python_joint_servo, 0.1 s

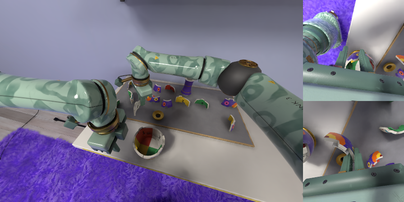R joints 103 10 -90 78 -126 107 -77, 557 -3 102, 6 3 -100, 93 36 7, 7. L joints 110 31 -94 132 125 -102 24, 361 84 111, 4 -3 -100, 95 -32 4, 30. Torso joints 238. Base. Camera 191 -9 461, 71 -8 -70, -11 -99 0
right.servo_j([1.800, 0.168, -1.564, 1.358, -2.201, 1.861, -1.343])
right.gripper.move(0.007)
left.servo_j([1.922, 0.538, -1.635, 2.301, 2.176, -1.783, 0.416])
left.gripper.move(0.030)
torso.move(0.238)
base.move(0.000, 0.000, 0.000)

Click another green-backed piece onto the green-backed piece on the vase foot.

right.servo_j([1.808, 0.180, -1.533, 1.456, -2.246, 1.950, -1.015])
right.gripper.move(0.000)
left.servo_j([1.957, 0.647, -1.690, 2.186, 2.227, -1.778, 0.599])
